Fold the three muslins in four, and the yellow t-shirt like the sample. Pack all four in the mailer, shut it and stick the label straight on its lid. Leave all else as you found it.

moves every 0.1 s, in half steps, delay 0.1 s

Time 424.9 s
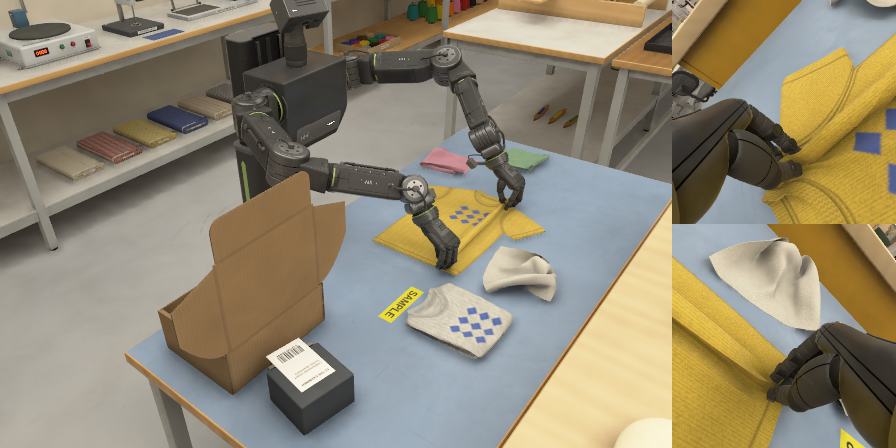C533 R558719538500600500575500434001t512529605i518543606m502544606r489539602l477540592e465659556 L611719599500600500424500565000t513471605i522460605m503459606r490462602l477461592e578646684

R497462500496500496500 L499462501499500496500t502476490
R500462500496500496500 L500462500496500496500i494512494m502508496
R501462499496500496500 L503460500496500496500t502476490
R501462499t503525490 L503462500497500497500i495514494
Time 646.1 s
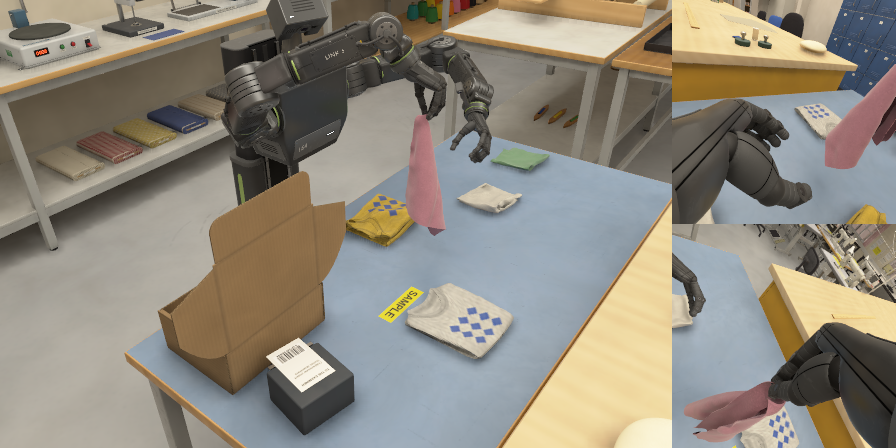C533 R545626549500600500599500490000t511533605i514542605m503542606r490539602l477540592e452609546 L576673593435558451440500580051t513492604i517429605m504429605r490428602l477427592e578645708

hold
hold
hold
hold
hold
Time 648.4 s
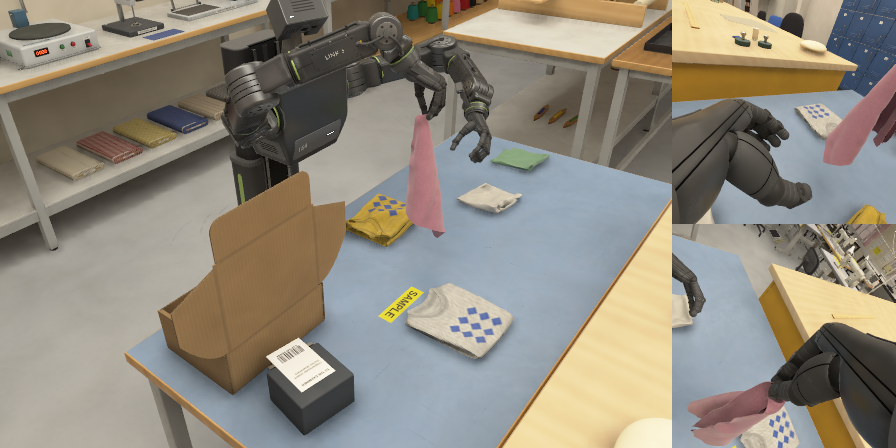C533 R545626549500600500599500490000t511533605i514542605m503542606r490539602l477540592e452609546 L576673593435558451440500580051t513492604i517429605m504429605r490428602l477427592e578645708

hold
hold
hold
hold
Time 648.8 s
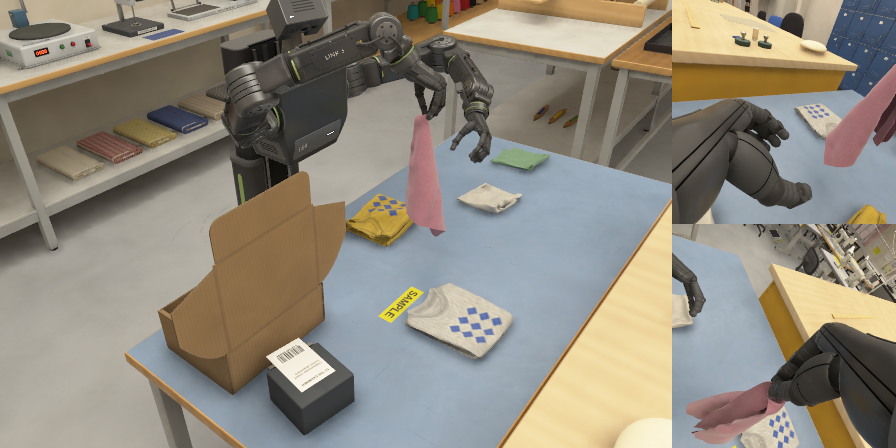C533 R545626549500600500599500490000t511533605i514542605m503542606r490539602l477540592e452609546 L576673593435558451440500580051t513492604i517429605m504429605r490428602l477427592e578645708

hold
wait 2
R499498501500504500500 L494496497500498500500t500495500i500505500m500505500r500504500l500504500
R499498501500508500500 L490494495500494500500t500489500i500511500m500510500r500510500l500509500
R499498501500512500500 L488490493500490500500t500488500i500512500m500512500r500512500l500511500e497474494
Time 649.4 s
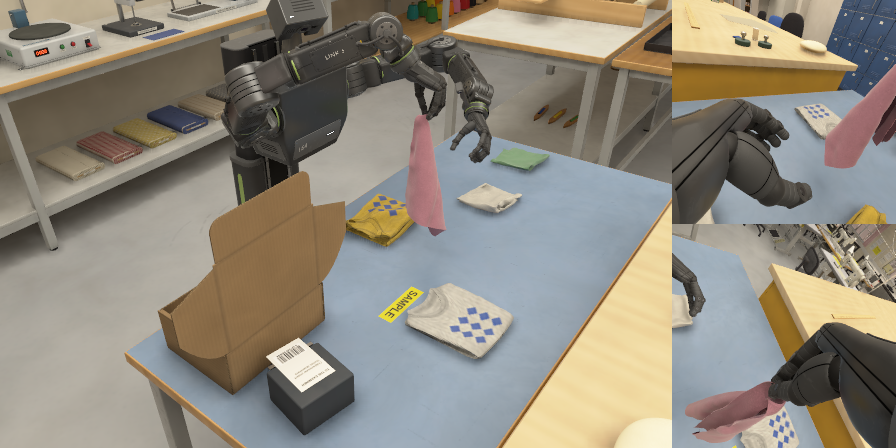C533 R545626549500600500599500489000t511533605i514542605m503542606r490539602l477540592e452609546 L576673593435558450439500579049t513491604i517430605m504430606r490429602l477428592e578645708

R499500501499516499500 L486488491500488500500t500495500i500502500m500501500r500506500l500505500e496464493
R500500500499520499500 L483484488500484500500t500501500i500501500m500502500r500501500l500499500
R501500501500522500500 L481482488497482500500t500498500i500503500m500503500r500502500l500502500
R501498501500524500500 L479482487497482500500t500494499m500504499e489442485
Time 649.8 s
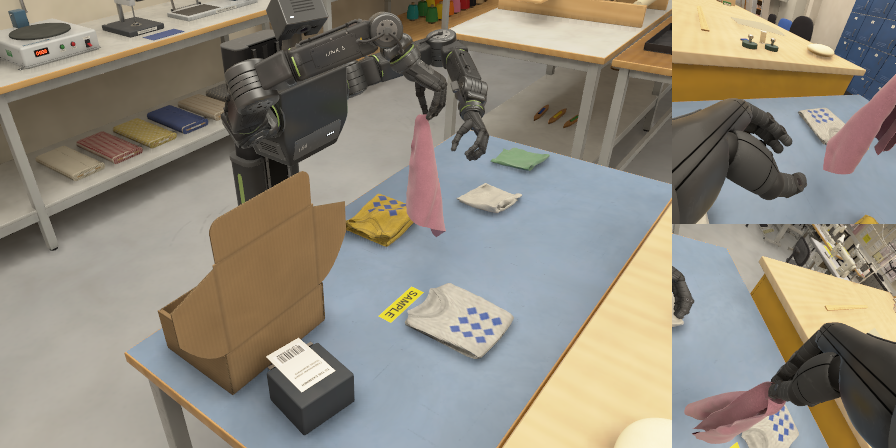C533 R545626549500600500598500480000t511533605i514542605m503542606r490539602l477540592e452607548 L574671591439557446434500575032t513482604i517438605m504437606r490439602l477437592e578639707

R501498501500524500500 L479482487497482500500t500499500i500501500l500500499e486440483
R501498501500524500500e504478519 L478484488499482501500t500498500i500501500m500502500l500501500e488448481
R501498501500524500500e502472526 L478482488499482501500t501491498i500505499m500503499l500501500e492466483
R500498503499524499500 L476482486499484501500t500498500i500502500m499500500e502494487
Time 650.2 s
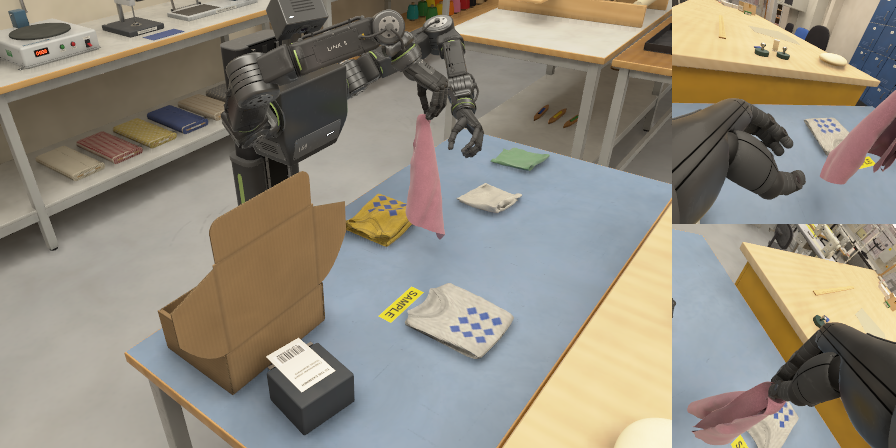C533 R546627549500600500594500466000t511533605i514542605m503542606r490539602l477540592e452605550 L571668589445556438426501567026t513480604i517441605m504442605r490441602l477438592e575629705

R500498503499522499500 L478480485499482501500t500502500i500499500m500499500
R501500501500522500500 L481482485499482501500t499505501
R501500501500524500500 L482482487496480501500
R501500501500524500500 L482482487496482501500
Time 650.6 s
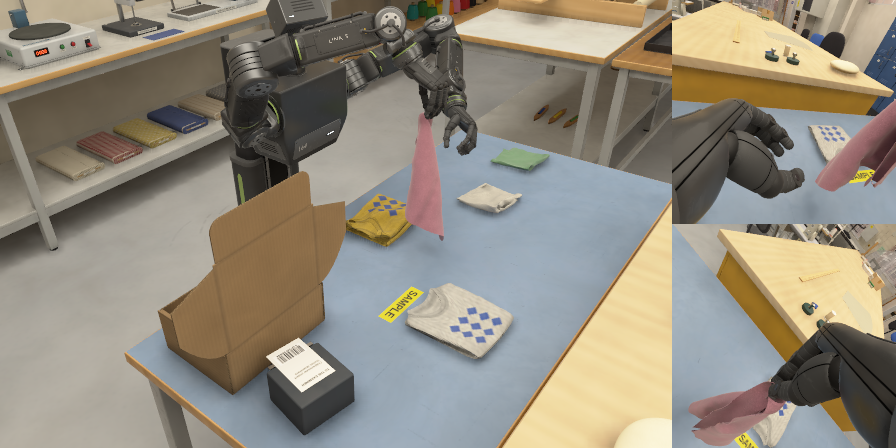C533 R547626549500600500588500453000t511533605i514543605m503542606r490539602l477540592e453601553 L567665586451556433419500559023t513478604i517443605m503442605r490441602l477440592e576629703

R500498503500524500500 L479480487496482501500
R501498501500522500500e512486522 L479480487497482500500
R501498501497522500500 L479482487497482500500
R501498501497524500500e512478533 L479484487499482501500
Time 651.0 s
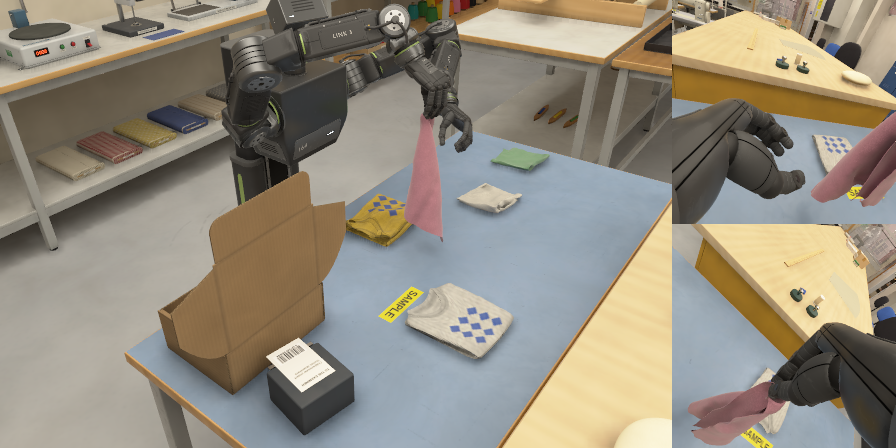C533 R547627549500600500580500440000t512533605i514543605m503542606r490539602l477540592e454598556 L564662583459554426413501549025t512479604i517442605m504442605r490441602l477440592e577631700

R500498503500524500500i502487495 L479482487499482501500
R500498503500524500500 L478480485499482501500
R501498501500524500500e516488523 L478482485497482500500
R500498500499524499500 L478482485497482500500
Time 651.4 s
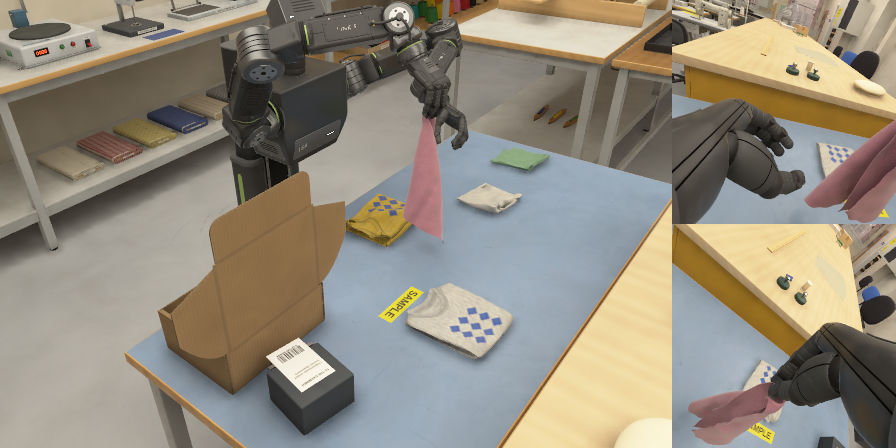C533 R548626550500600500570500429000t512533605i515543605m503542606r490539602l477540592e456595561 L561659580468553422408501538025t512479604i517442605m504442605r490441602l477440592e578629695

R501500501499522499500 L479482487497482500500
R501498501500522500500 L479482487499482501500
R501498501500522500500 L479482487499482501500
R501498501500522500500 L479484487497484500500
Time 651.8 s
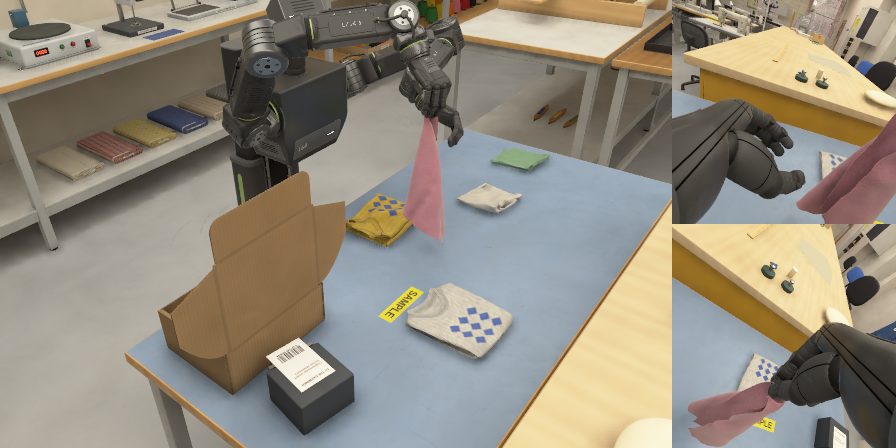C533 R549627550500600500561500420000t512533605i515543605m503542606r490539602l477540592e459593565 L559656578475552418404501529025t512479604i517442605m504442605r490441602l477440592e577626688

R500500503500520500500 L481486488497486500500
R500498503500516500500 L485488490497488500500
R500498503500512500500 L488488493499490501500
R499500501500508500500
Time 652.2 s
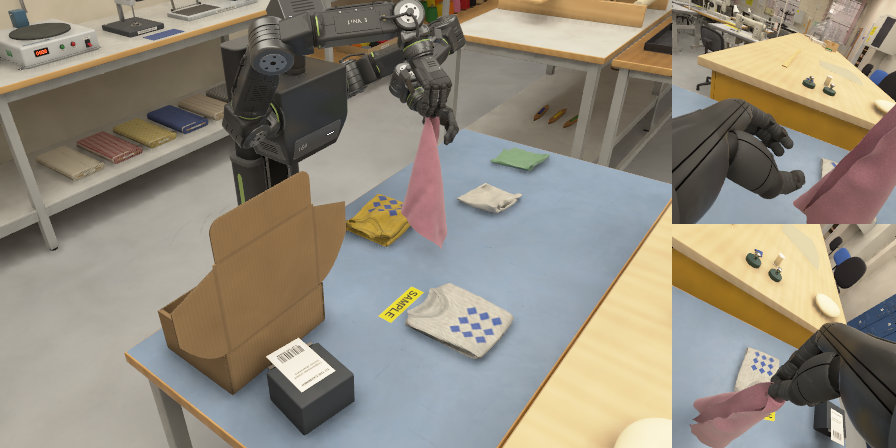C533 R549626550500600500549500413000t512533605i515543605m503542606r490539602l477540592e462593568 L556653575484550415402500519025t512479604i517442605m504442605r490441602l477440592e576623681

hold
hold
hold
hold
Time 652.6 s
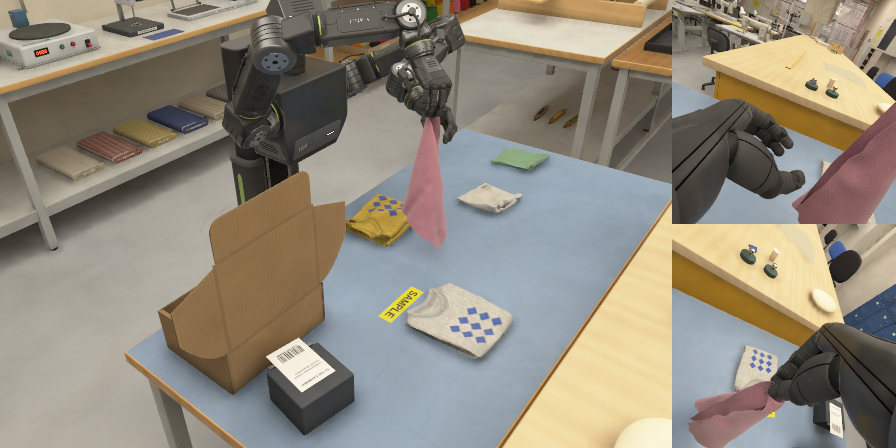C533 R549627550500600500545500411000t512533605i515543605m503542606r490539602l477540592e463593568 L555652575486550415401500516025t512479604i517442605m504442605r490441602l477440592e575622679

hold
hold
hold
hold
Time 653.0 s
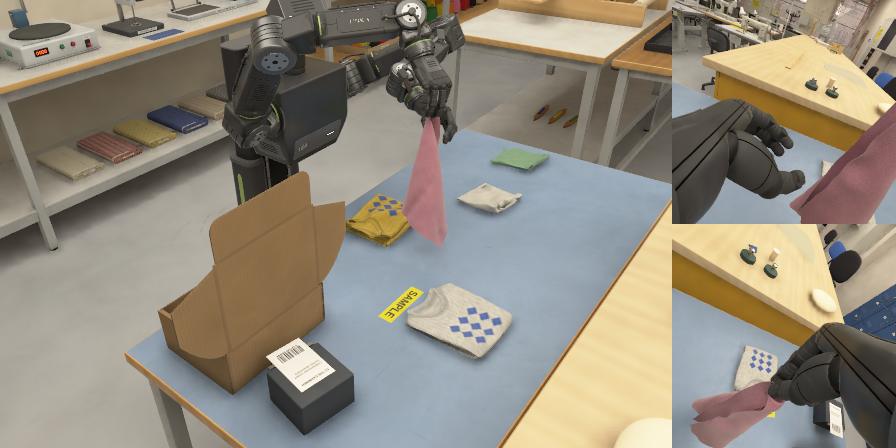C533 R549627550500600500545500411000t512533605i515543605m503542606r490539602l477540592e463593568 L555652575486550415401500516025t512479604i517442605m504442605r490441602l477440592e575622679

hold
hold
hold
hold
hold
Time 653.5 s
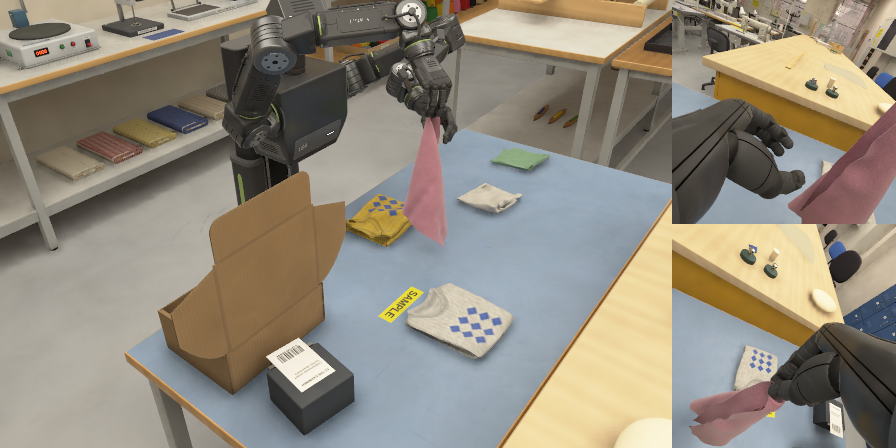C533 R549627550500600500546500411000t512533605i515543605m503542606r490539602l477540592e463593568 L555652575486550415401500516025t512479604i517442605m504442605r490441602l477440592e575622679

hold
hold
hold
hold
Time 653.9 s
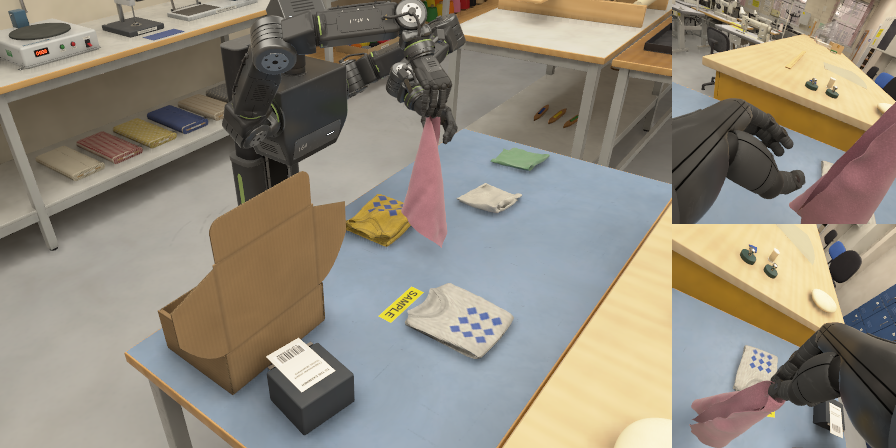C533 R549627550500600500546500411000t512533605i515543605m503542606r490539602l477540592e463593568 L555652575486550415401500516025t512479604i517442605m504442605r490441602l477440592e575622679

hold
hold
hold
hold
hold
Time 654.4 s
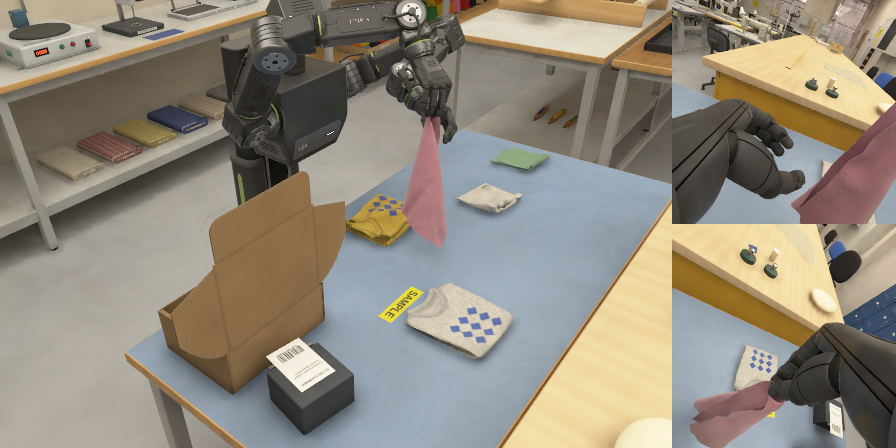C533 R549627550500600500546500411000t512533605i515543605m503542606r490539602l477540592e463593568 L555652575486550415401500516025t512479604i517442605m504442605r490441602l477440592e575622679

hold
hold
hold
hold
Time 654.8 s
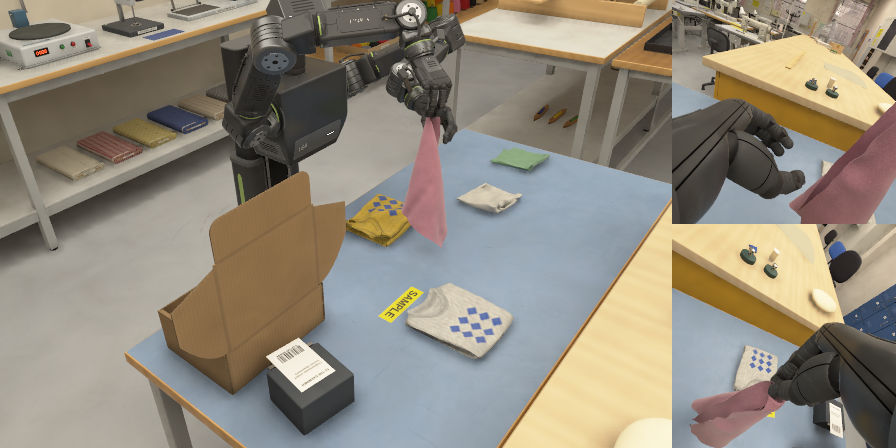C533 R549627550500600500546500411000t512533605i515543605m503542606r490539602l477540592e463593568 L555652575486550415401500516025t512479604i517442605m504442605r490441602l477440592e575622679

hold
hold
hold
hold
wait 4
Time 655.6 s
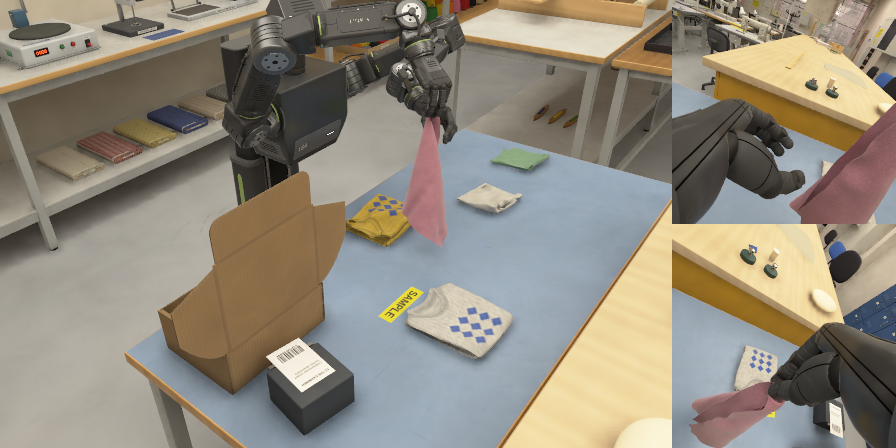C533 R549627550500600500546500411000t512533605i515543605m503542606r490539602l477540592e463593568 L555652575486550415401500516025t512479604i517442605m504442605r490441602l477440592e575622679

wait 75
L499500496500502500500t500498500i500501500m500501500r500502500l500502500
L497502491500504500500t500495500i500504500m500504500r500505500l500505500
L498504486500508500500
L499506482500512500500t500499500i500499500m500499500
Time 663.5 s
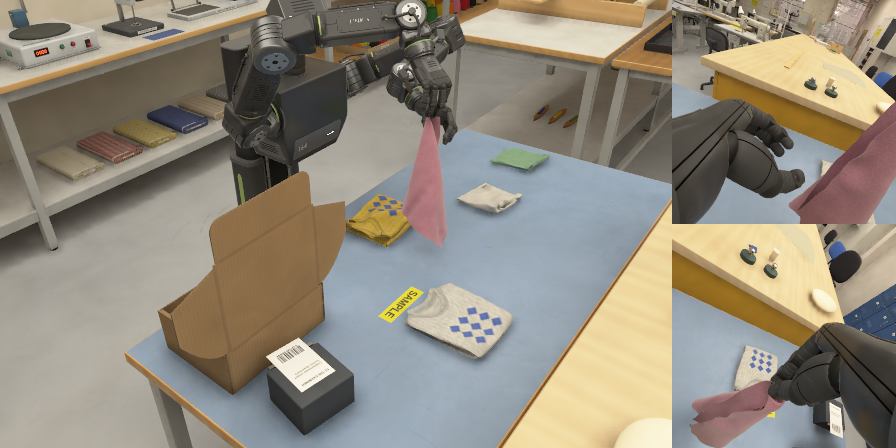C533 R549627550500600500546500411000t512533605i515543605m503542606r490539602l477540592e463593568 L555653574485550415401500517021t512477604i517443605m504443605r490443602l477442592e575622679

L499508479499514499500t501494499i500502500m500501500e510524496
L501508477499514499500t500499500m500502500e512532492
L501508477500514500500t500496499m500501500
L501508475500516500500t501490497i500506498m500503499
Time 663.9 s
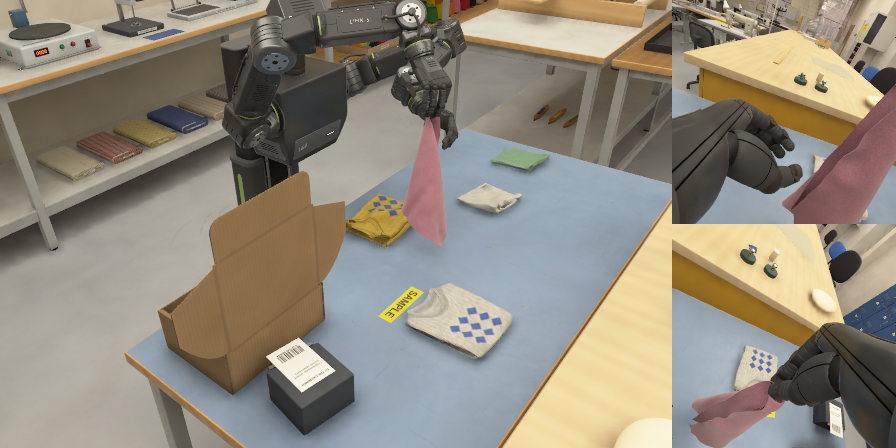C533 R549627550500600500546500411000t512533605i515543605m503542606r490539602l477540592e463593568 L555654570479550416403500525014t513473604i517446605m504445605r490446602l477445592e577626678

L499508473500516500500t500502500i500500501m500501500
L501508475499516501500i500499501
L501508477499514501500t499507502
L501508480500514500500
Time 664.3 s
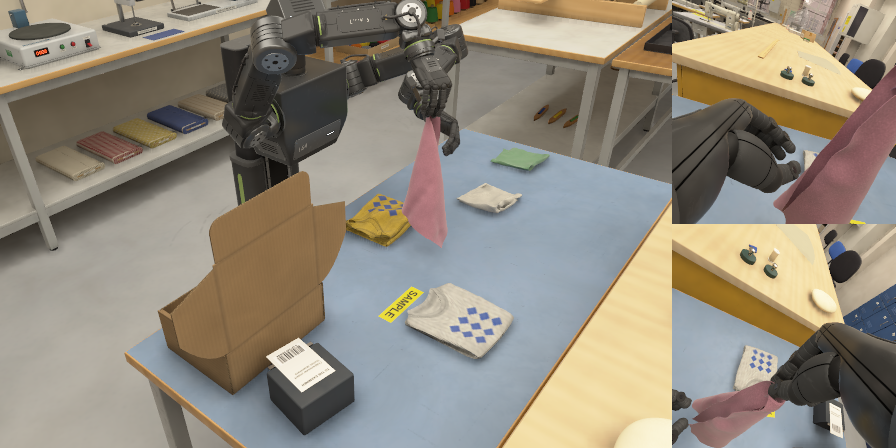C533 R549627550500600500546500411000t512533605i515543605m503542606r490539602l477540592e463593568 L555656565470550419406500534012t513472603i517448606m504447605r490446602l477445592e577629676

L499506484499512499500
L499504487499508499500
L497502491500504500500
L497500497500502500500
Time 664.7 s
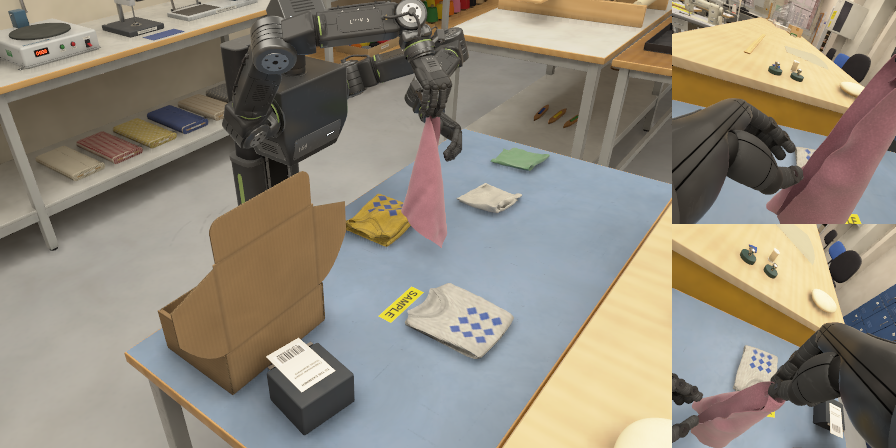C533 R549627550500600500546500411000t512533605i515543605m503542606r490539602l477540592e463593568 L555657562465550421409500541015t512475604i517447606m504447605r490446602l477445592e578631675

hold
hold
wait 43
L497500497
L495502494
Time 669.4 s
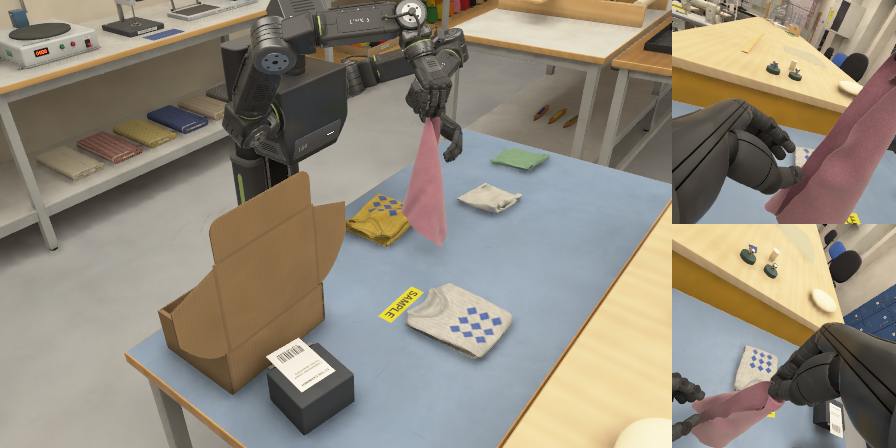C533 R549627550500600500546500411000t512533605i515543605m503542606r490539602l477540592e463593568 L555657561464550421409500542015t512475605i517447606m504447605r490446602l477445592e578631675

L493506490
L493508487
L492510486
L491510484e495500477
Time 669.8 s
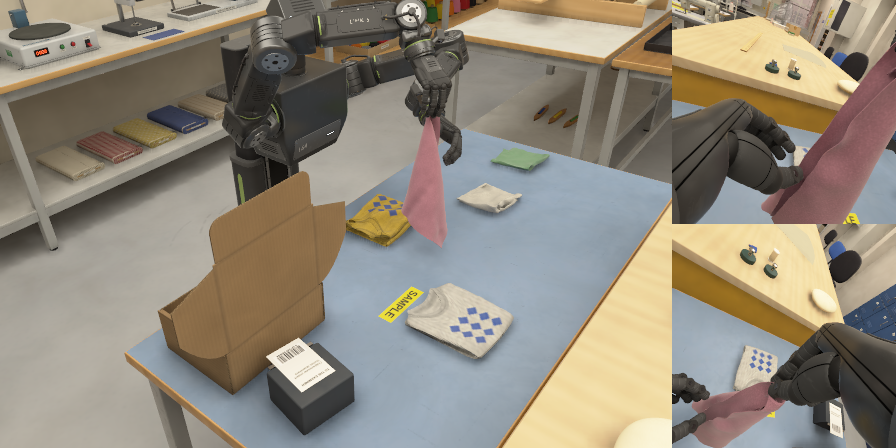C533 R549627550500600500545500411000t512533605i515543605m503542606r490539602l477540592e463593568 L554659559464550421409500542015t512475605i517447606m504447605r490446602l477445592e578631673

L489510483
L489510483
L488508481
L489508483
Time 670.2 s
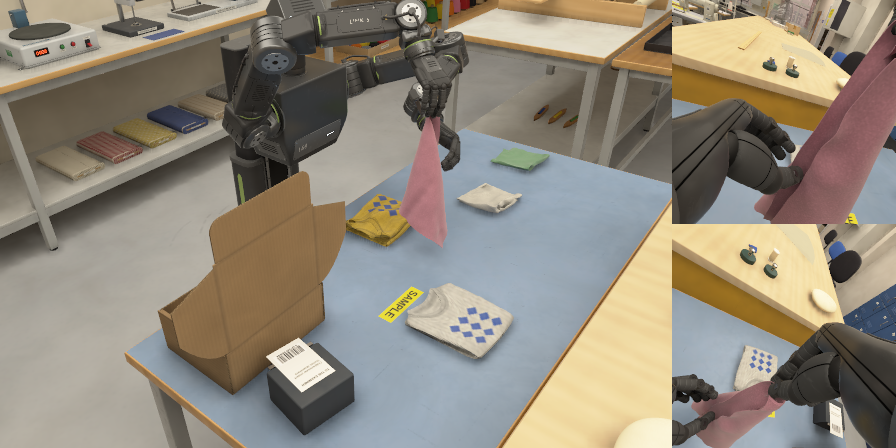C533 R549627550500600500545500411000t512533605i515543605m503542606r490539602l477540592e463593568 L553661556464550421409500542015t512475605i517447606m504447605r490446602l477445592e577632669

L492512486
L493516490
L496520496
L497522500
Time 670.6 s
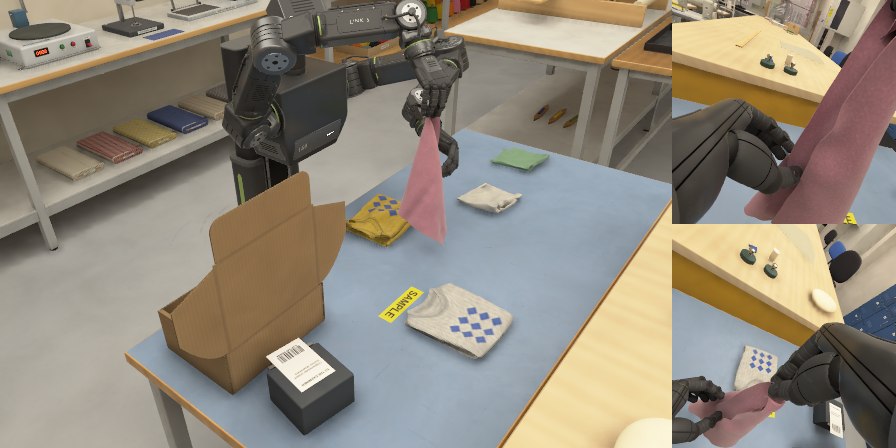C533 R549627550500600500546500411000t512533605i515543605m503542606r490539602l477540592e463593568 L552663553464550421409500542015t512475605i517447606m504447605r490446602l477445592e577633666

L497522503
L497522503
L497522503e506530497
L499522501e507534499
